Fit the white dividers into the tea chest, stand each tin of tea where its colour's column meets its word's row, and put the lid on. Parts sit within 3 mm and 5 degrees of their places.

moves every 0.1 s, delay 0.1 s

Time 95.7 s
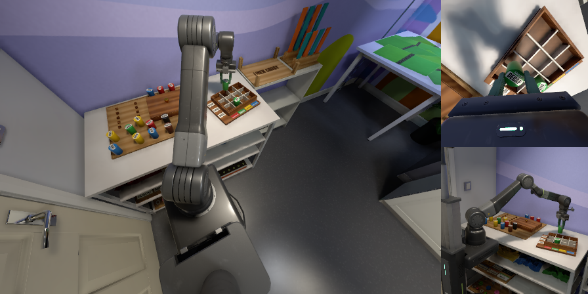C559 R500647458500600500599500489040e476550376

R499507499
R499517498
R499526498
R500529499
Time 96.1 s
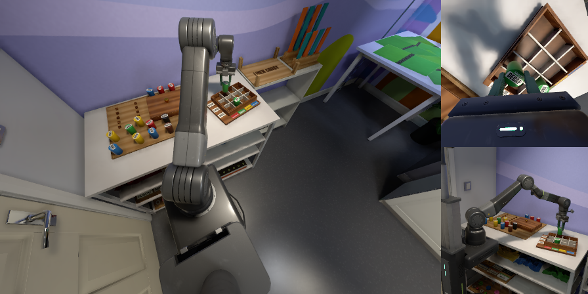C559 R499654458500600500599500489040e476553378

R500527499
R500521498
R499512498
R499506498500500500518
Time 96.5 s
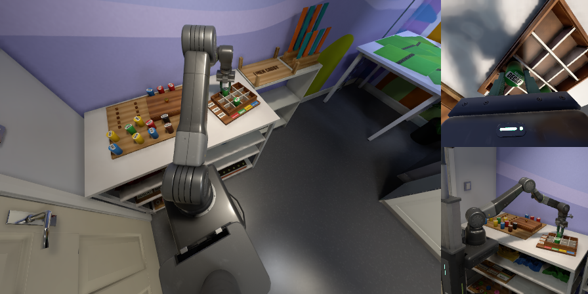C559 R499663457500600500599500489040e476557380

hold
R500500499
hold
hold
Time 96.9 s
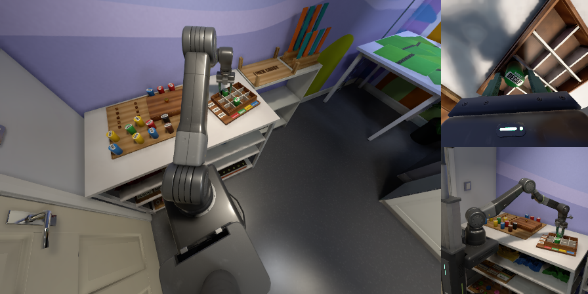C559 R499664457500600500599500489058e476558381

hold
R499491499
R499482499
R497474499
R491472500
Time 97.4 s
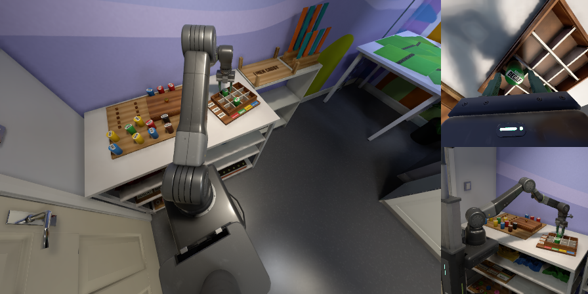C559 R499661458500600500599500489058e476557380

R474478504
R457487506501500500500
R447495508
R444498508501500500500
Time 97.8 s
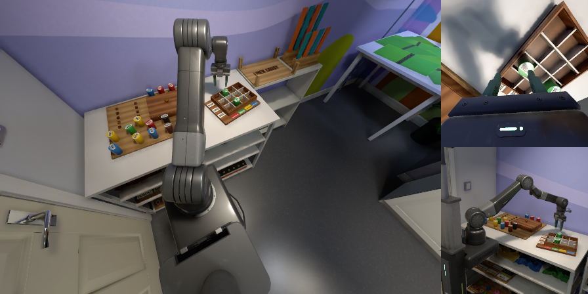C559 R489652459500600500599500489058e470553378

R444499508501500500500
R444499508
R444499509501500500500
R443500509501500500500
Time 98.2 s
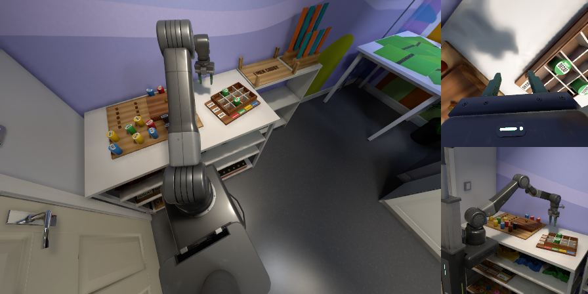C559 R462652464500600501599500489058e455555379

R443499509502500500500
R444499508
R444499508501500500500
R444499509501500500500
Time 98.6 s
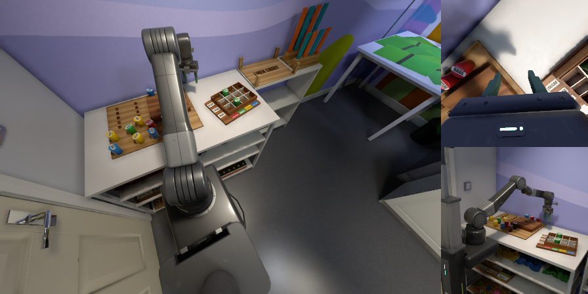C559 R441652467501600503599500489058e445559379

R444499509501500500500
R445501508502500500500
R452506507
R461510505
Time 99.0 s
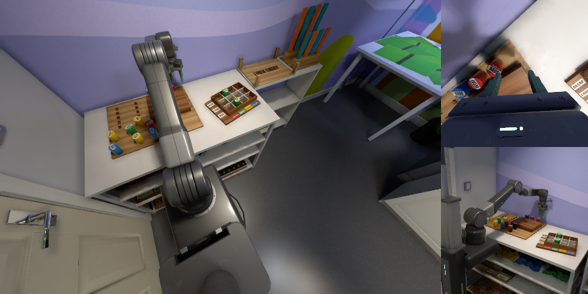C559 R417652471501600504599499489058e432570380

R477513503
R491512501
R499507499
hold
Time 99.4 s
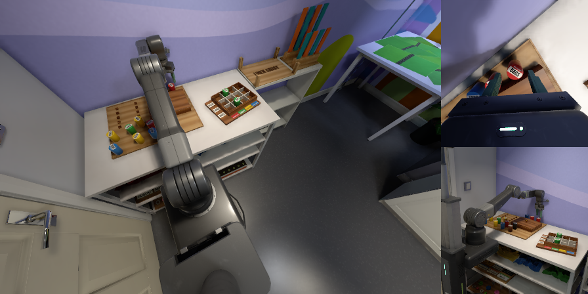C559 R406658473501600505599499489058e426581381

hold
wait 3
R501499499
R502499499
hold
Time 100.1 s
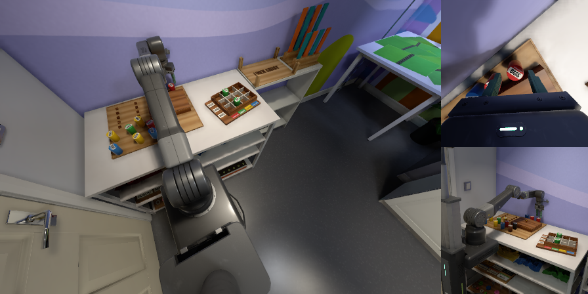C559 R406658473501600505599500489058e426581381

hold
hold
R500508498
R501516497
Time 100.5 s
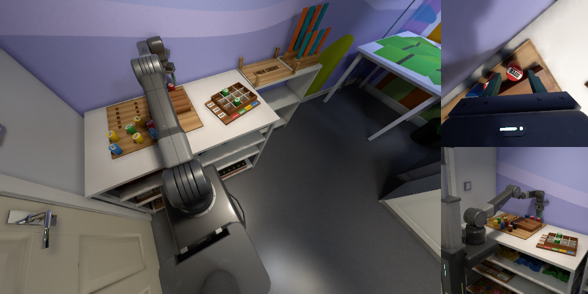C559 R406658473501600505599500489058e427580381

R501519497
R500515498
R500509498
hold
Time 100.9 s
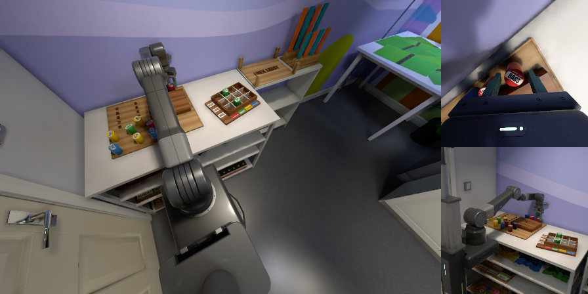C559 R406666473501600505599500489058e426583382

hold
R501498499500500500460
R501499499500500500460
R500499499500500500460
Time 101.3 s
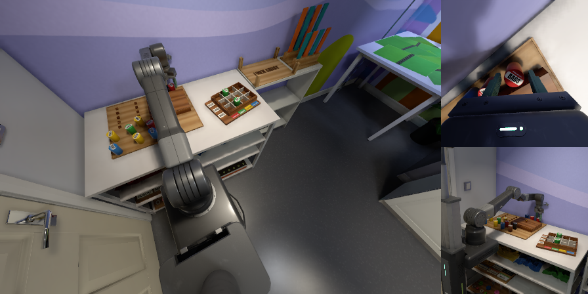C559 R407666473501600505599500489058e426583382

R500499499
R500499499501500500460
R500499499501500500490
R500499499500500500490
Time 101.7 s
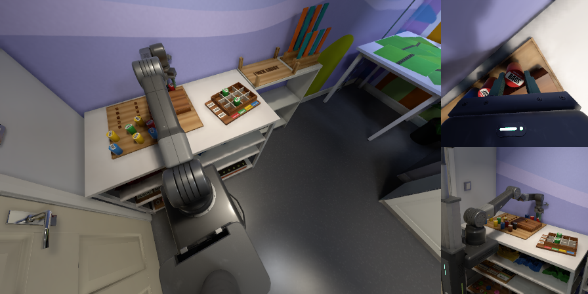C559 R406666473501600505599500489040e426583382

R500499499500500500490
hold
hold
hold
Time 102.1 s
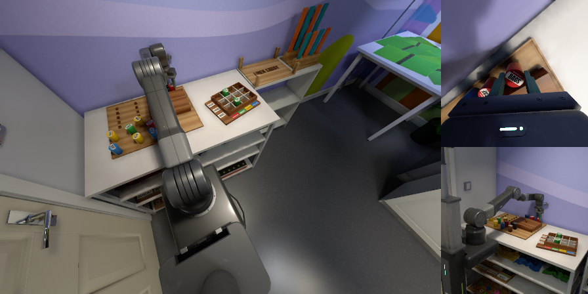C559 R406666473501600505599500489040e426583382

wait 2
R501492499
R501484498
R504470497
R510461494
R522460488
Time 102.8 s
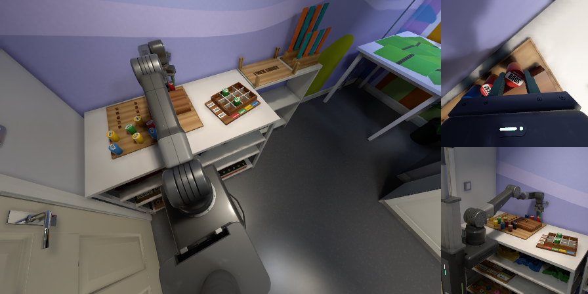C559 R407660472501600506599500489040e427579381

R533468483
R542476479
R546484477
R547490476
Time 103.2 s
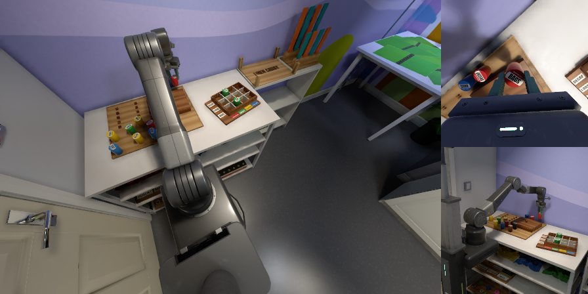C559 R420646466501600506599500489040e435559376

R548493476
R548496476
R548498476
R547499476
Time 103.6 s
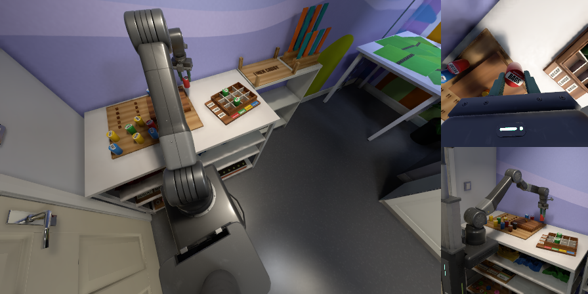C559 R440643457501600506599500489040e445545369

R547499477
R548499476
R548498476
R548498476
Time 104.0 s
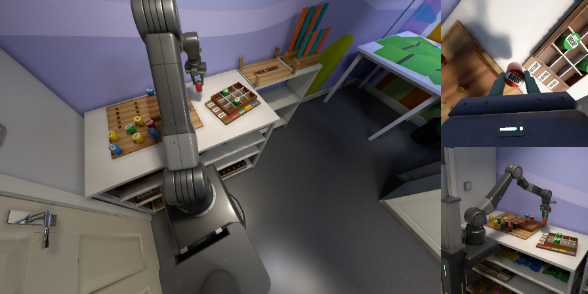C559 R461643447501600506599500489040e456536364

R547499476
R547499476
R547499476
R547499476
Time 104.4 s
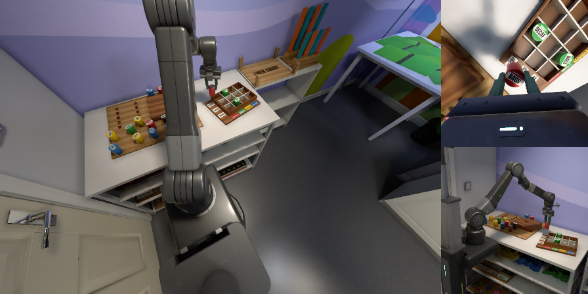C559 R481643438501600506599500489040e466531360

R546500477
R540502480
R532505483
R519508490
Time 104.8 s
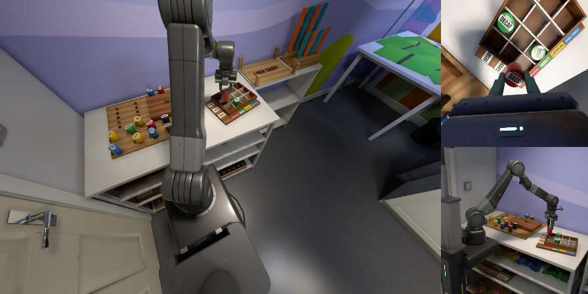C559 R501643429501600506599500489040e476528356

R507509495
R501506498
R500501498
hold
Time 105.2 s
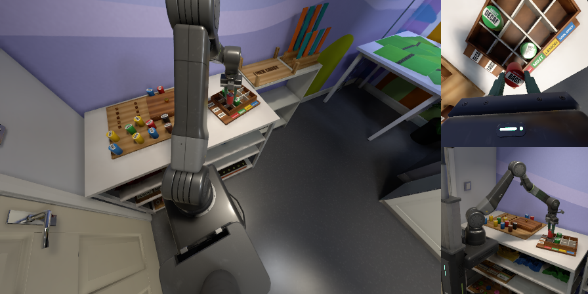C559 R506647426501600505599500489040e479529357

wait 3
R499499499
R498499499
hold
hold
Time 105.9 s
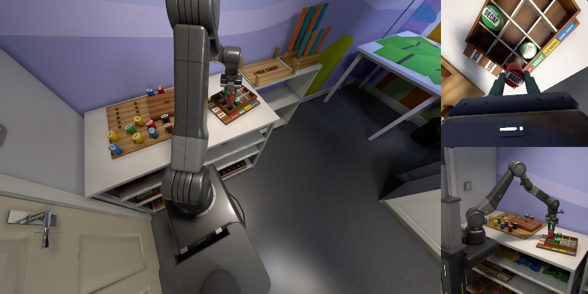C559 R506647426501600506599500489040e478529357

hold
R500507499
R501517500
R501526500
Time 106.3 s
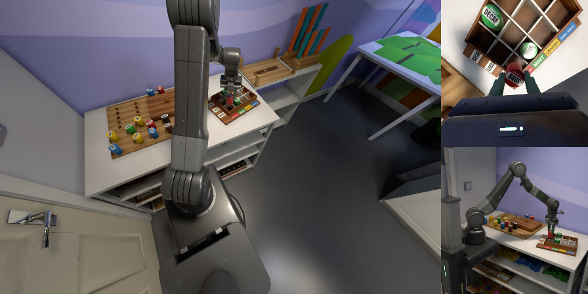C559 R506649426501600505599500489040e479529358

R500529500
R499526499
R499521498
R500513498
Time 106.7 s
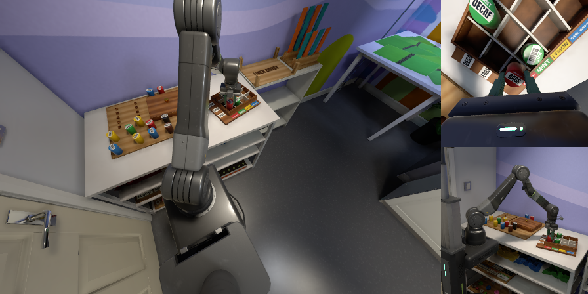C559 R506661427501600505599500489040e480535363

R500507499500500500518
hold
hold
hold
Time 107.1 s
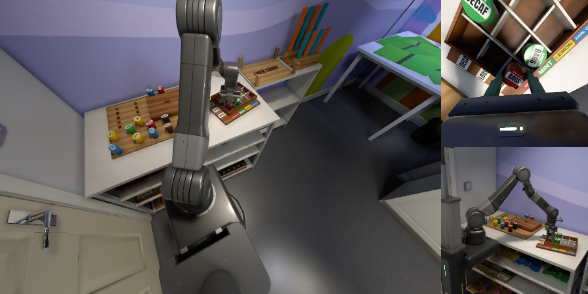C559 R506664427501600505599500489058e480537366

hold
hold
R500492498
R499485499
R496477500
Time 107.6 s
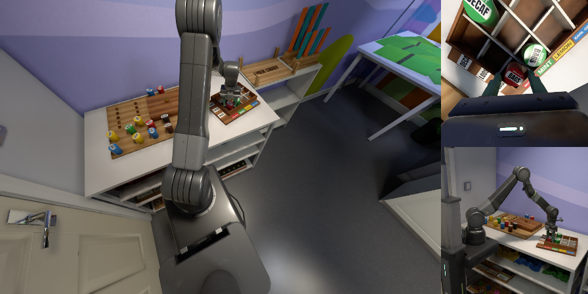C559 R506662426501600505599500489058e480537365

R491474502
R477480506
R462489512
R452495516
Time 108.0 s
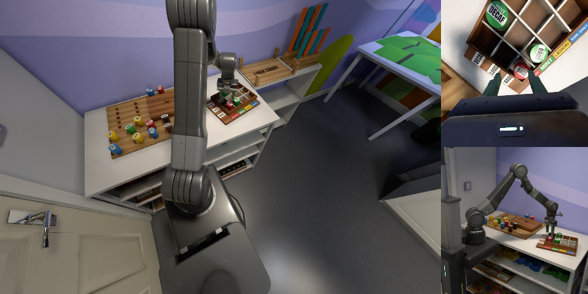C559 R499653429501600505599500489058e476532361

R449498516
R449499516
R449499516
R449499516
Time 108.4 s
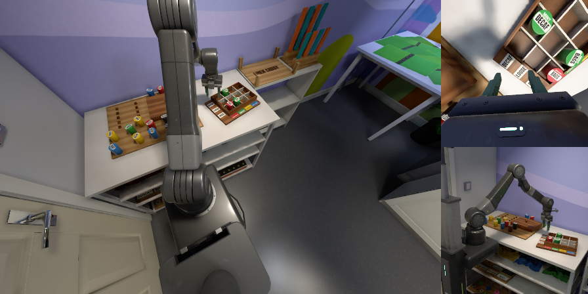C559 R478653436501600505599499489058e465534363

R449499516
R449499516
R449499516
R449499516
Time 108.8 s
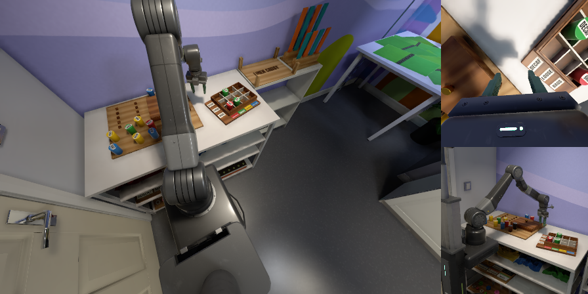C559 R456653443501600505599499489058e454538366

R449499516
R449499516
R449499516
R450499516
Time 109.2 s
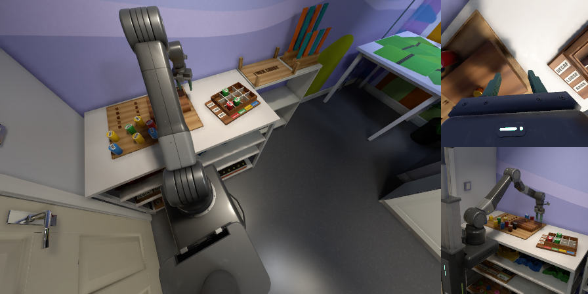C559 R434653450501600505599499489058e443544368

R450499516
R450499517
R449500517
R449500516
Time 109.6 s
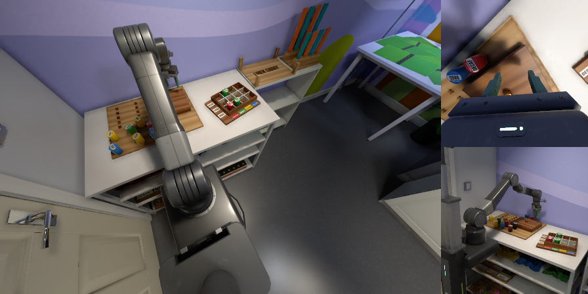C559 R410653459501600505599499489058e429558373

R451500515
R458504513
R467509511
R481511506
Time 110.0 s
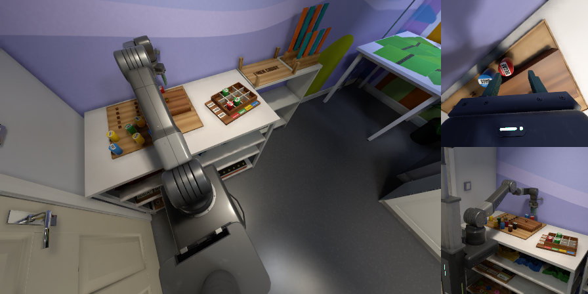C559 R393654464501600505599499489058e421570375

R492510502
hold
hold
R501500499
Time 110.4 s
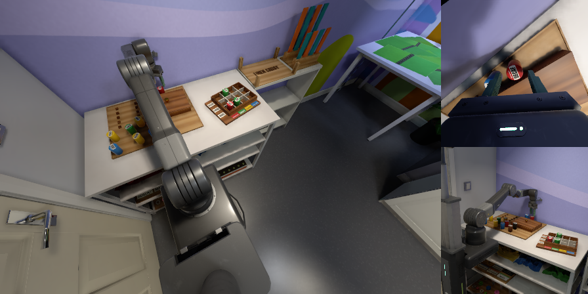C559 R389658465501600505599500489058e418579376

hold
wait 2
R501499499
R502499499
hold
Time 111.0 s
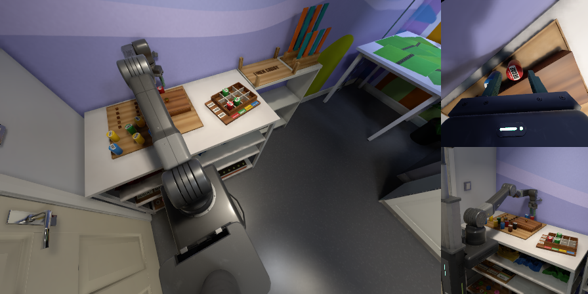C559 R389658465501600505599500489058e418579376

hold
hold
R500507498
R500516498
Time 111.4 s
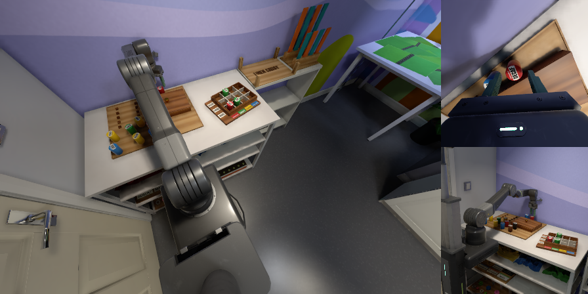C559 R389658465501600505599500489058e418578376

R500519499
R501515499
R501507499
R501502499
